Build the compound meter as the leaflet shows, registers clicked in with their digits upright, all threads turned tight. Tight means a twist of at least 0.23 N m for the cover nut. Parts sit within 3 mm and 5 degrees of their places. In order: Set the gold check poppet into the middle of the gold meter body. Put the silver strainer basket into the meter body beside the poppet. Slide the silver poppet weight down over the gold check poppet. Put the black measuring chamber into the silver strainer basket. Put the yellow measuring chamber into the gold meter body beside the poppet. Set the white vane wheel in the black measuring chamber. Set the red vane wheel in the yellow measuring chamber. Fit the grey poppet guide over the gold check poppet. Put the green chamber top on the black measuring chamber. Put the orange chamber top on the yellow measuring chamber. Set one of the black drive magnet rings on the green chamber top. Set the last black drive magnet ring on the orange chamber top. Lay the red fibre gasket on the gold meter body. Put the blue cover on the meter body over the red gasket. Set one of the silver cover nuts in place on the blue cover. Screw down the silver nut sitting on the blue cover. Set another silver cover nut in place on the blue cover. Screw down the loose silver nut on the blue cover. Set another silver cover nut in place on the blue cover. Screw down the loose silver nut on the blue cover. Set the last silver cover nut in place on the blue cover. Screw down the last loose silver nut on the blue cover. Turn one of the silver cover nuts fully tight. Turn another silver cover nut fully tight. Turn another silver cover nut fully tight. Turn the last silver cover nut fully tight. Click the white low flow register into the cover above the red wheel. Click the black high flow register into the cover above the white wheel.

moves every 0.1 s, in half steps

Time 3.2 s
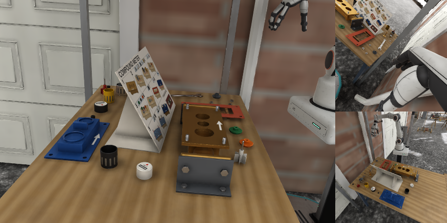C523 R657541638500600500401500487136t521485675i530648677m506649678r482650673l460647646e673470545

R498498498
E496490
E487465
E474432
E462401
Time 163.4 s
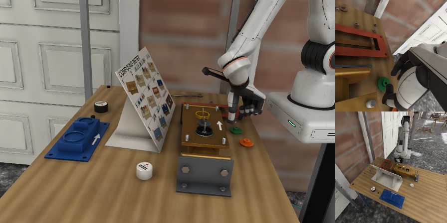C523 R573618505500600500567500574014t524541655i524592657m509562605r486557594l469555585e607466496

R500520502
hold
R500500500
hold
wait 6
R502504500
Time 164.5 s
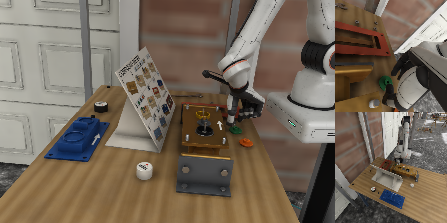C523 R573620505500600500567500574014t524541655i524592657m509562605r486557594l469555585e605467495

R504508500
R504510502
R502510502
R502510502
R500510500
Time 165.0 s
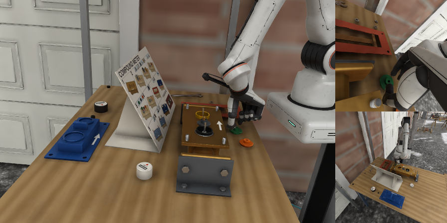C523 R574623505500600500567500574014t524541655i524592657m509562605r486557594l469555585e603469494

R500510500
R500510502
R502510502
R502510500
R502510500
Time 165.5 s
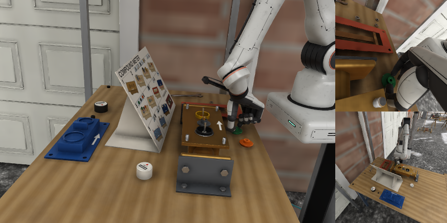C523 R574626505500600500567500574014t524541655i524592657m509562605r486557594l469555585e600470493

R500510502
R500510502
R500498500
hold
Ri500501501
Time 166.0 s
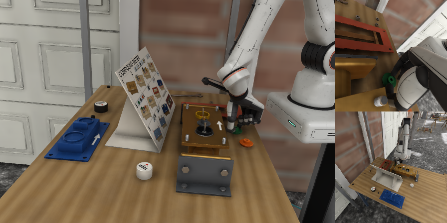C523 R574627505500600500567500574014t524542655i524591656m509562605r486557594l469555585e600470493

hold
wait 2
R500506502t500505500i500496500
R500510502i500495500
hold
R500508500498500500500t500502500i500496501
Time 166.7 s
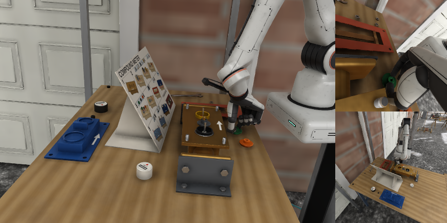C523 R574627505500600500568500574008t524546654i525588655m509562605r486557594l469555585e599471492

Rt500497500
Ri500497501
Ri500497502
Ri500497502
R498504500t501503500i500502501r500500499l501500499
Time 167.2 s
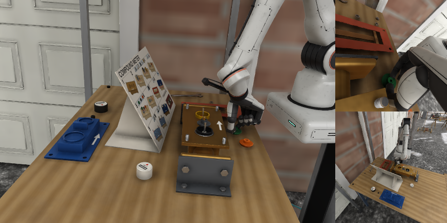C523 R574627505500600500568500574008t524543654i526582655m509562605r486557594l469555585e599471493

R500502500t501506499i500501500m500500496r500500496l501501497
R500496502l501501496
R502486502t501505499i500498500m500500495r500500496l501501496
R500468502i500496499m500500495r500500496l501501496
R498450500r500500496
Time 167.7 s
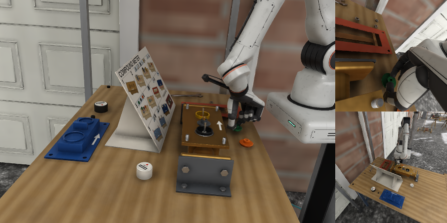C523 R573622505500600500568501574005t525546654i525584656m509562598r486557588l470557579e602469494

R494424492500498498500m500500496r500501496l500501497
R488406484t500504499m500500496r500501496l500501497
R478404470500498500500m500500496r500501496l500501497
R467412457m500500496r500501496l500501497
R455424443502496500500i501496499m500501496l500501497
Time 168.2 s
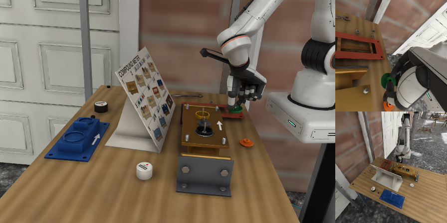C523 R568598497500600499566501575004t524547654i526583656m509562592r486558582l469558574e618463498

R447438431t500504499r499502498
R441452423500496500500m500502498r499502498l500501498
R437466419i500496499
R435478417500496500500t501505499m500501499r500502499
R435486415
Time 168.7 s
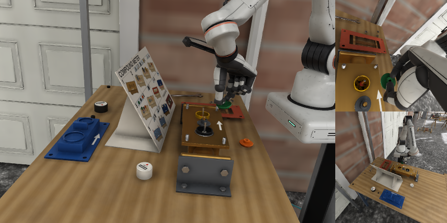C523 R553588478501600500564499577005t524547655i525583656m509564589r486560580l469560572e610466491

R435492415498496500500
R437498417
R445504427498498502500
R453506437
R465512455496498502500
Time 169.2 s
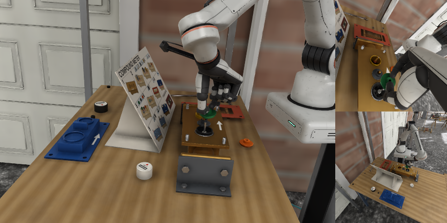C523 R536588455501600501562498578005t524548655i525583657m509564589r486561580l469560572e596477478

R480516472
R490510488498498502500
hold
hold
R502498504498500502500
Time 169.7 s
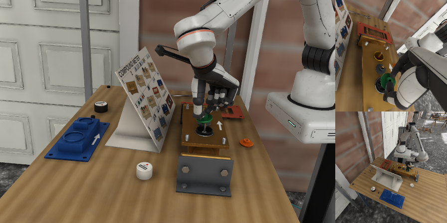C523 R534590453501600500561500579005t524548655i525583657m509564589r486561580l469560572e593480475

hold
R502498502
hold
R508500500
R512502500498500502500
R514502500498500504500
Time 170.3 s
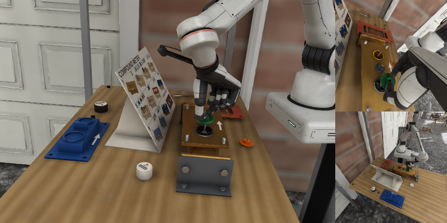C523 R535591452499600499561501579005t524548655i525583657m509564589r486561580l469560572e594479476

R512502502
R508500502
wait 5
R502498504
hold
hold
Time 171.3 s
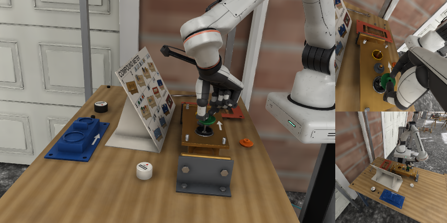C523 R536591452499600499561502579005t524548655i525583657m509564589r486561580l469560572e596478476

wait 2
R502500502
R502502502
R502504502
R502506504
R502508504
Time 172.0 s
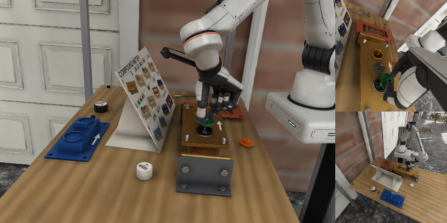C523 R536592452499600499561502579004t524548655i525583657m509564589r486561580l469560572e595478476

R502508502
R502506502
R502506504
R502508504
R500508504
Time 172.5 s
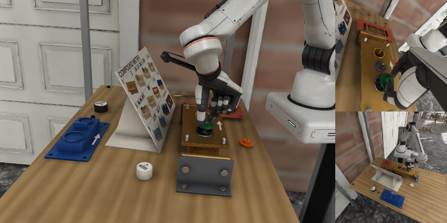C523 R536595452499600499561502579004t525548655i525583657m509564589r486561580l469560572e594479475

R500508504
R500508504
R502508504
R502508504
R502508504
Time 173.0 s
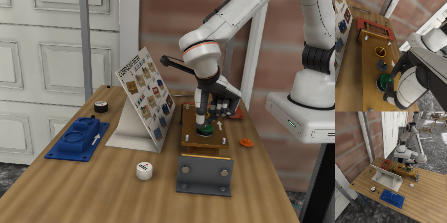C523 R536598453499600499561502579004t525548655i525583657m509564589r486561580l469560572e593480475

R502508504
R502508504
R502508502
R502510502t500505498i501495499
R502498502
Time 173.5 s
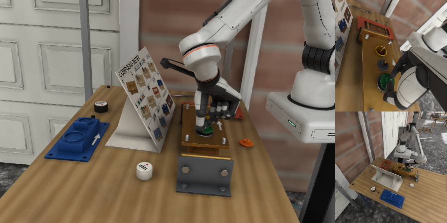C523 R536599453499600499561502579004t524548655i526583656m509564589r486561580l469560572e593480474

hold
hold
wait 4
R500490504
R502478504
R502472502
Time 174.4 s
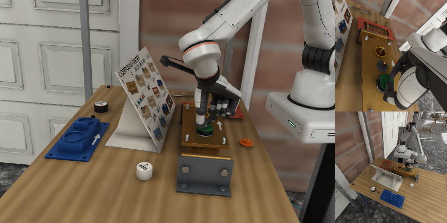C523 R536597453499600499561502579004t524548655i526582657m509564589r486561580l469560572e594479475

R502472502
R502472502
R502472502
R502482502
hold
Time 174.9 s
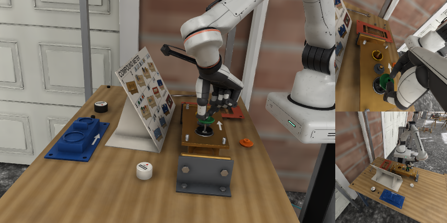C523 R536591453499600499561502579004t524548655i526582657m509564589r486561580l469560572e596477477

hold
hold
R500500500
R498504496
R500506498
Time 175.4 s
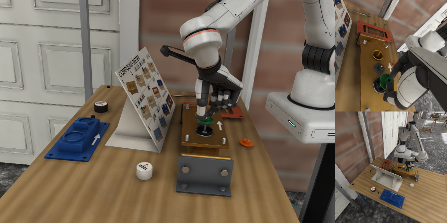C523 R536591452499600499561502579004t524548655i526582657m509564589r486561580l469560572e595478476

R502506500
R502506502
R502506502
R502508504
R502508504
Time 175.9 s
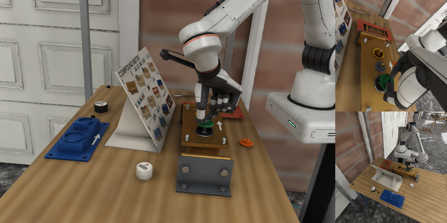C523 R536594452499600499561502579004t524548655i526582657m509564589r486561580l469560572e595479475

R500508504
R500508504
R502508504
R502508504
R502508504
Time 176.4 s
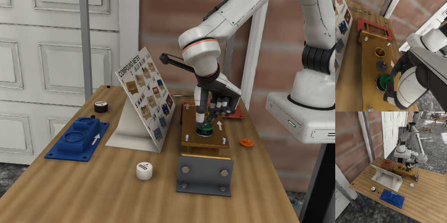C523 R536597452499600499561502579004t524548655i526582657m509564589r486561580l469560572e594480475

R502508506
R502508504
R500508504t502506497
R500508502
R502508502
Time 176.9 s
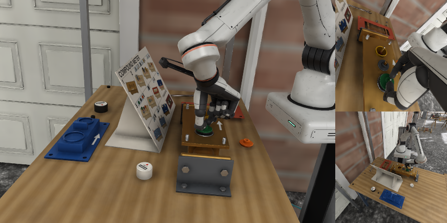C523 R536599453499600499561502579004t525548655i526582657m509564589r486561580l469560572e593481474

R502510502
R500498502
R500496502
hold
hold
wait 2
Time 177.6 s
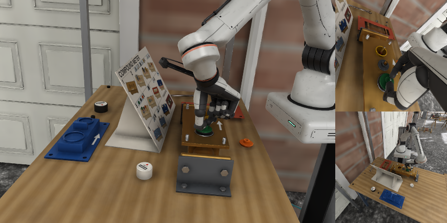C523 R535599453499600499561502579004t525548655i526582657m509564589r486561580l469560572e593481474

R502488504
R502476504
R502472502
R502472502
R502472502
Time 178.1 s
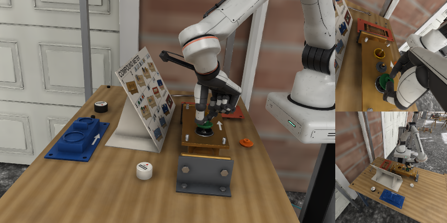C523 R535594453499600499561502579004t525548655i526583657m509564589r486561580l469560572e595479476

R502474502t500505498i501495497
R502484502
hold
hold
hold
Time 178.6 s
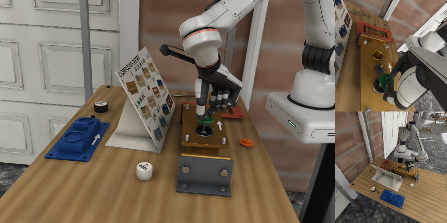C523 R536591453499600499561502579004t525548655i526583657m509564589r486561580l469560572e596478476

R504502500
R506504498
R504506498
R502506500
R502506502
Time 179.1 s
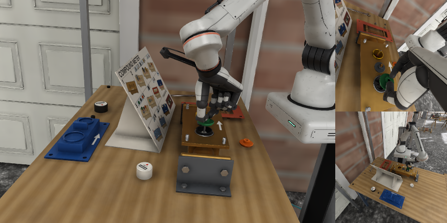C523 R536592452499600499561502579004t525548655i526583657m509564589r486561580l469560572e595478476

R502506504
R502508504
R502508502
R502508502
R500508504
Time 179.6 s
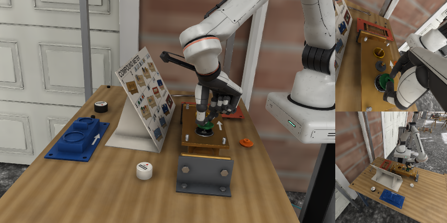C523 R536595452499600499561502579004t525548655i526583657m509564589r486561580l469560572e594479475

R500508506
R502508506
R502508504
R500508504
R500508504
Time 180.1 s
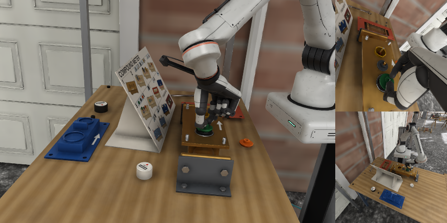C523 R536598453499600499561502579004t525548655i526583657m509564589r486561580l469560572e593480475

R502508504
R502508502
R502506502
R502510502
R502512502
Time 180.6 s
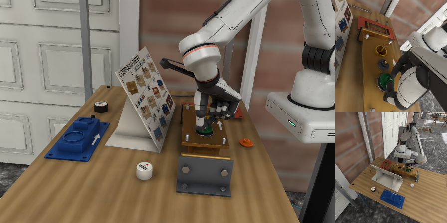C523 R536600452498600499561502579004t525548654i526583656m509564589r486561580l469560572e593481474

R500496502
hold
hold
R502498504
hold
hold
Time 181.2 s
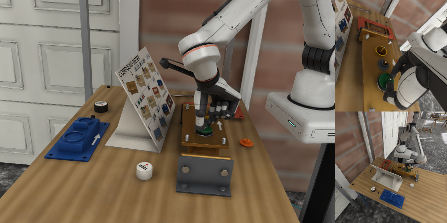C523 R536599453499600499561502579004t525548655i526582656m509564589r486561580l469560572e593480474

hold
R502488502
R502476502
R502470502
R502472502
R502472502
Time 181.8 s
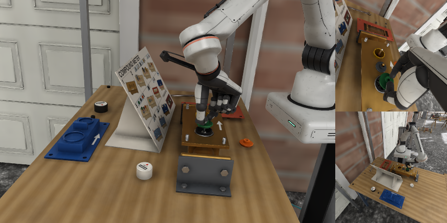C523 R536595453499600499561502579004t525548655i526582657m509564589r486561580l469560572e595479476

R502474502
R502484504
hold
hold
R502498502
hold
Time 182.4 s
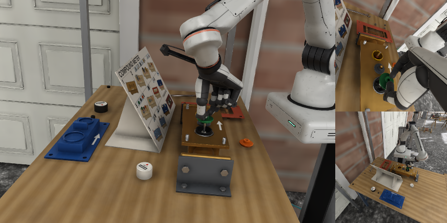C523 R536591453499600499561502579004t525548655i526582657m509564589r486561580l469560572e596478476

R500502500
R500504496
R500504498
R502504502
R502506502
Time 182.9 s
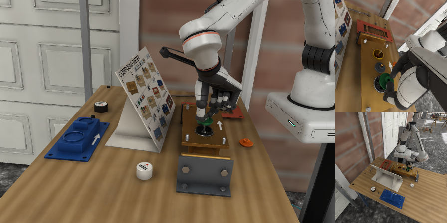C523 R536592452499600499561502579004t525548655i526582657m509564589r486561580l469560572e595479476

R502508502t501504499i501495497
R500508502
R500508504
R502508504
R502508504
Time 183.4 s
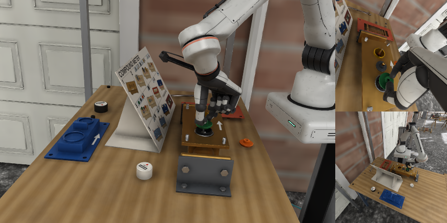C523 R535595452499600499561502579004t525548655i526582656m509564589r486561580l469560572e594479475

R502508504
R502508506
R500508506
R500508504
R502508504
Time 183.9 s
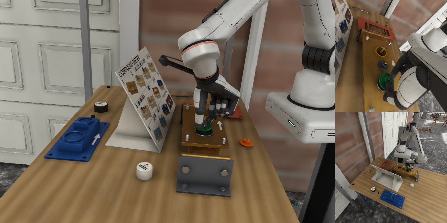C523 R535598452499600499561502579004t525548655i526582656m509564589r486561580l469560572e593480475

R502508504
R502508502
R500510502
R498512502
R500498502
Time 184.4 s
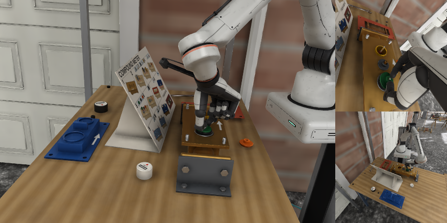C523 R536599452499600499561502579004t524548654i526583656m509564589r486561580l469560572e593481474

R500496504
R500498504
hold
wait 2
R498488504
R498478504
